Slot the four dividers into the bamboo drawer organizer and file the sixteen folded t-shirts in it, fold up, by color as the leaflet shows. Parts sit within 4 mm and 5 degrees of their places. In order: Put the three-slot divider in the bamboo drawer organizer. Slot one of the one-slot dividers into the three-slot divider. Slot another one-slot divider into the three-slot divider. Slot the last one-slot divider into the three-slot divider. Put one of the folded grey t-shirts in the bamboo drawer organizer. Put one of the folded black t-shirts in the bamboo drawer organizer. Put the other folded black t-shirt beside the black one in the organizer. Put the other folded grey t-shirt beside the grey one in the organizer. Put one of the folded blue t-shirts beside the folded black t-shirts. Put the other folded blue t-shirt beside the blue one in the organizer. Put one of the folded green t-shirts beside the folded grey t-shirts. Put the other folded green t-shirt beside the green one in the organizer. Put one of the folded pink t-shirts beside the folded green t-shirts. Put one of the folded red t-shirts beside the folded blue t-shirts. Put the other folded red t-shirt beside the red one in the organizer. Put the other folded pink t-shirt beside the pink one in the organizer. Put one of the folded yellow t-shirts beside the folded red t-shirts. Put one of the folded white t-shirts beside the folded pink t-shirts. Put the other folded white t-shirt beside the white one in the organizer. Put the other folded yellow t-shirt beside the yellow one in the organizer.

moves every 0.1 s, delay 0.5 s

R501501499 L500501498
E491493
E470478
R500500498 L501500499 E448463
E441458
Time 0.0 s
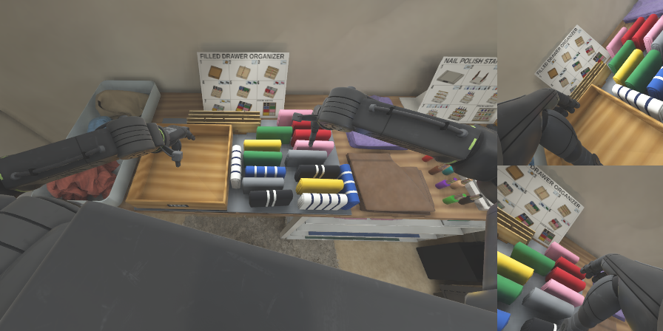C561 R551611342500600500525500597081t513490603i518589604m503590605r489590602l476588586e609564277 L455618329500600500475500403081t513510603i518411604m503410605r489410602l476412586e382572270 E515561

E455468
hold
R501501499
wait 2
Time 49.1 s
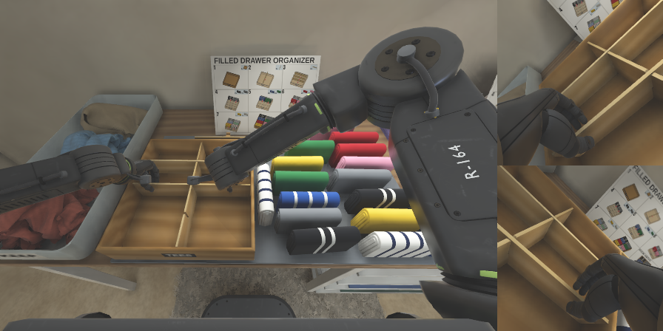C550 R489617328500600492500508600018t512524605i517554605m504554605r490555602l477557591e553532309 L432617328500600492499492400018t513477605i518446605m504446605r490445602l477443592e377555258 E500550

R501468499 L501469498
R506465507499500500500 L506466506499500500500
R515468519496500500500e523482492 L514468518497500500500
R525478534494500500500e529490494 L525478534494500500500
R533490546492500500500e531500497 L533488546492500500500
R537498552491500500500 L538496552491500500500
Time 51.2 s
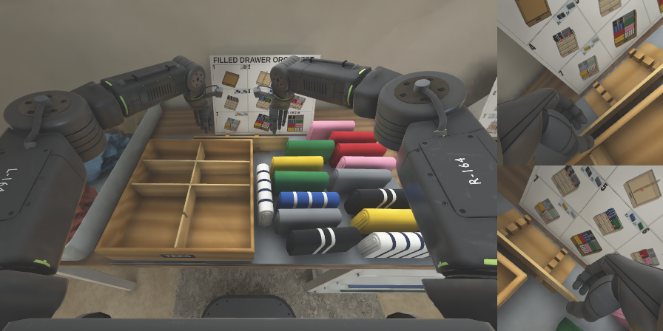C550 R525608379499592461500539592018t512524605i518554605m504555605r489555602l477557591e565545310 L467607379500592461499461408018t513476605i518446605m504446605r490445602l477443592e429551308 E500550

R500510498505500500500t501507498i499497499m500499499 L500510499505500500500t500496499i500501500m499500500
R500515498506500500500t500502500i500498500m500498500r500499500l500499500 L500515498506500500500t501491498i500503499m500501500
R500516498505500500500i500499500r500499500l500499500e502502500 L500516498505500500500t500499500i500499500m500499500
R501515498e500503500 L500515498t500496499i500502500m500501500
R501512498e498502500 L500513499t500493497i500504499m500503499
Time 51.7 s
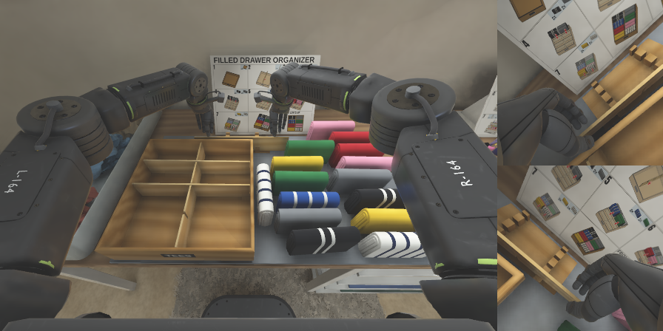C550 R525610379500593462500538593018t512524605i518554605m504555605r489555602l477557591e565547311 L467610380500593462499462407018t513476605i518446605m504446605r490445602l477443592e430553309 E500550

R500508498 L500508499501500500500t500502500i500499500m500499500
Lt500498500i500500499m500501500
Lt501495499i500502500m500501500r499503500l500504500
Lt501489497i500505499m500503499r499500500l499500500
Lr500501500l500501500
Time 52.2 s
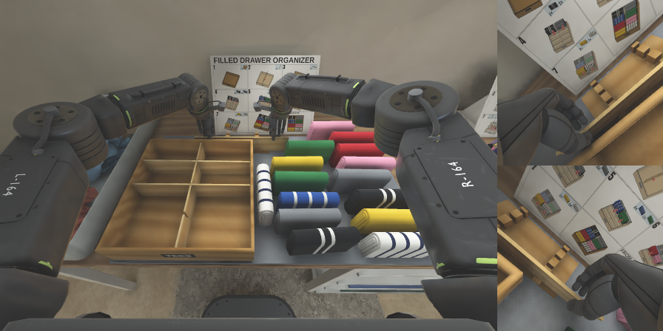C550 R525616379500595468500532595013t512527605i518552605m504552605r489552602l477554591e567548311 L467616380500595469499469405011t513471604i518447605m503446605r490448602l477446591e427555308 E500550

Rt500504500i500498500m500497500r500498500l500498500 Lt500494498i500504499r500503500l500502500
Rt500507500i500495500m500495500r500496500l500496500 Lt500494498i500505499m500502500
Rm500495500r500496500 Lt501493497l500503500
Rt500507500i500495500m500494500r500496500l500496500 Lt501492497i499505499m500503500r501503499l500502500
Rt500506500m500496500r500496500l500496500 Lt501491496i499505498l500502500
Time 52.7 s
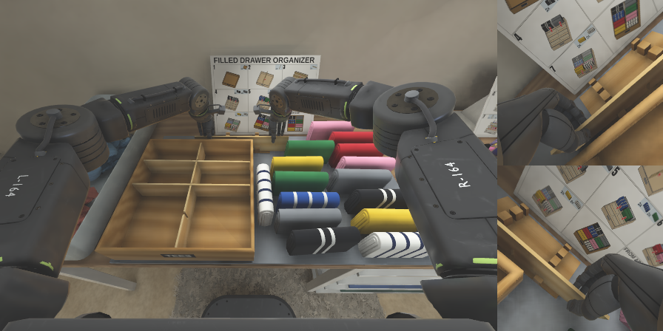C550 R525618379500595469500531595013t512526605i518552605m504552605r490552602l477554591e567549311 L467618380500595469499469405003t514465602i518450604m503449604r489449602l477448592e427556308 E500550

Rt501507498i500497499m500498499r500494500l500494500
Rt502513494i499494497m500497497 Lt501490496i500506498
Rt502517492i499492496m500496497r500498499 Lr500502499
Ri499493497r501497499
Li500505498
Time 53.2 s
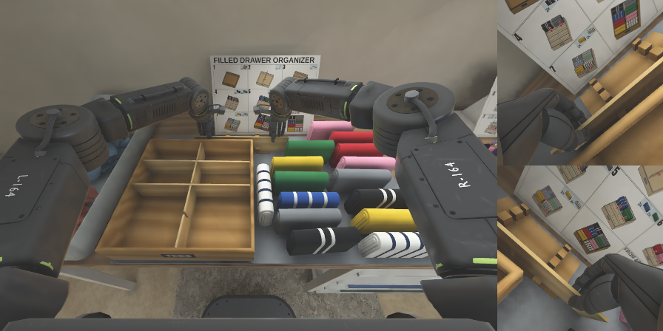C550 R525618379500595469500531595003t512532605i518548606m503548606r489548602l477550591e567549311 L467618380500595469499469405002t513465603i518451605m503450605r489451603l477451592e427556308 E500550

R501499499502501500500i500494498 L500500499501500500500
R501496498507501500500 L500497498506500500500
R501493497512500500500r500496498 L500494497512500500500
R501490497517500500500 L500490496517500500500e478488492
R501489496519500500500 L500488496519499500500e478487491
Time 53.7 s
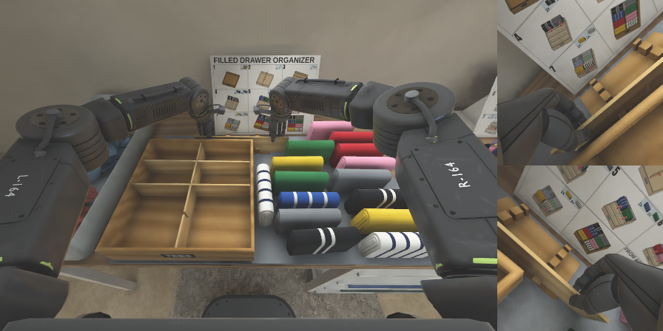C550 R525618379500595469500531595001t512533605i517546605m503547605r489546603l477544591e567549311 L467618380500595469499469405002t513465603i517451604m503450605r490451602l477452592e427556308 E500550

R500487496517500500500 L500487496517500500500t501491497m500503499e481488491
R500484496514500501500e513487494 L500484496514500500500e484490494
R500474497509500501500e514491494 L500474497509500500500e489486495
R501462498 L500462499t501490496e495480496
R501454499501501500500 L500454499i499506498
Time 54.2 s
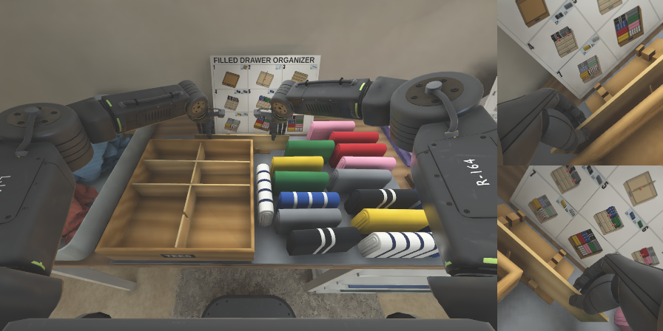C550 R525616379500599487500513599001t513533605i518546605m503547605r489546603l477545591e573542309 L467615380500599487499487401001t514465602i518451604m503450605r490451602l477452592e419553305 E500550

R500454498 L500454498
R500461499 L500462498
R500472499 L500472499
R501484499 L500484499
R501494499t501515494m500498499
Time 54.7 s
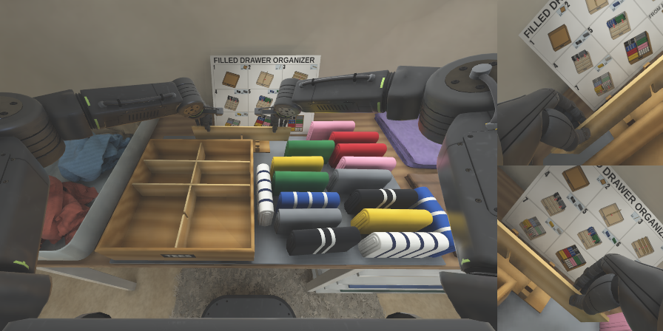C550 R525604379500600500500500600001t513533604i518546605m503547605r489546603l477545591e578537307 L467604380500600501499501400001t514465603i518451604m503450605r490451602l477452592e415548303 E500550

hold
hold
hold
B496500500
B484501500
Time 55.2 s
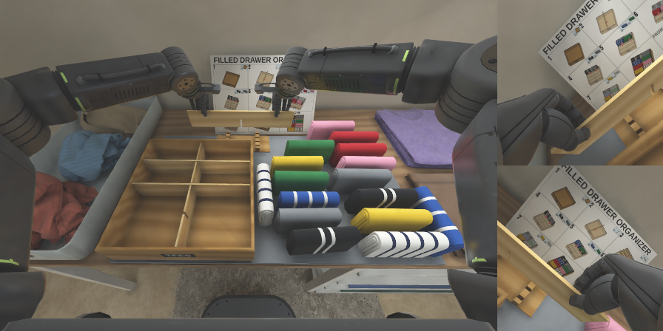C550 R525590379500600500501500600001t513533605i518546605m503547605r489546603l477545591e579531305 L467590380500600500499500400001t514465603i517451604m503450605r490451602l477452592e414541302 E500550

Rr501495498 B468502499
L500497494 B455502499
Lt500490496m501504498 B449502499
B450502499
B458502499
B472501500
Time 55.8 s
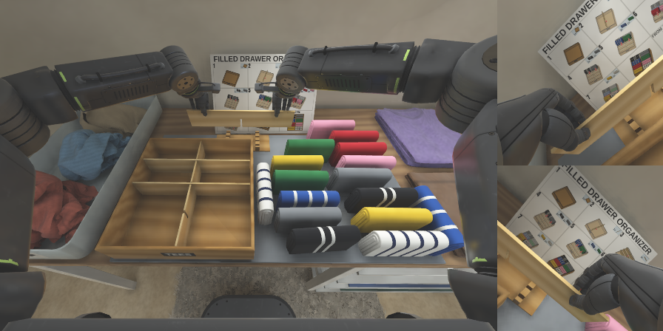C551 R525591378500600499500501600001t512533605i518546605m503547605r489546603l477545591e579530302 L467591379500600500499500400001t514465603i517451604m503450605r490451602l477452592e414540300 E500550

hold
hold
hold
hold
hold
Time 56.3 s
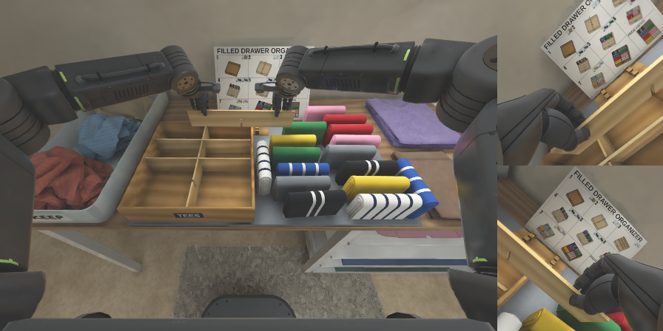C550 R525589380500600500500500600001t512533605i518546605m503547605r489546603l477545591e579531306 L467589381500600501499501400001t513465603i517451604m504451605r490451602l477452592e414541304 E500550

hold
Ri499495498r501494497
hold
hold
Rt500515494m501499500
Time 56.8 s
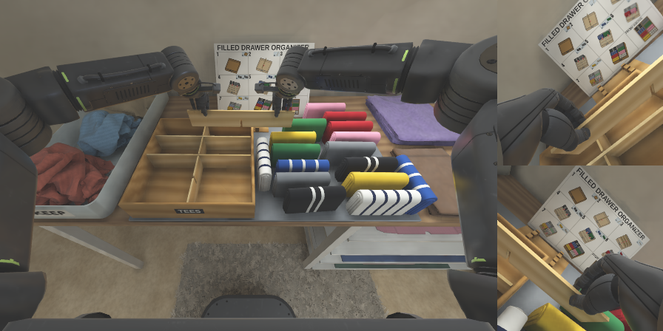C550 R525591379500600499501501600001t512533605i518546605m503547605r489546603l477545591e579531303 L467591380500600500499500400001t513465603i517451604m504451605r490451602l477452592e414541301 E500550

hold
hold
R495500493m500498499 L496500493
R489501486 L490501485
R480500473 L481500473
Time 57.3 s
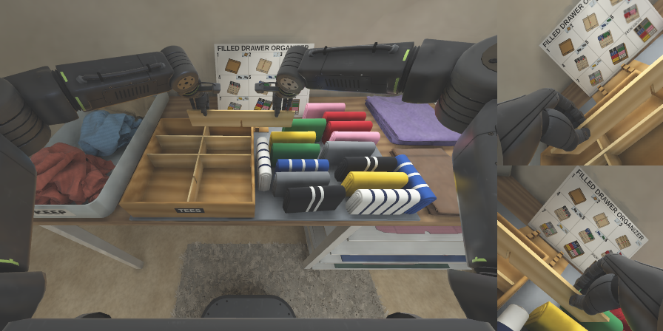C550 R525590379500600500500500600001t512533605i517546605m503547605r489545602l477545591e579531304 L467590380500600500499500400001t513465603i517451604m504451605r490451602l477452592e414541302 E500550

R473500463 L473500463
R467499455e490486498 L467500455
R464500452e486485499 L464501451
R462500450e482486500 L463501449
R462501450t501514494e479488501 L463501449
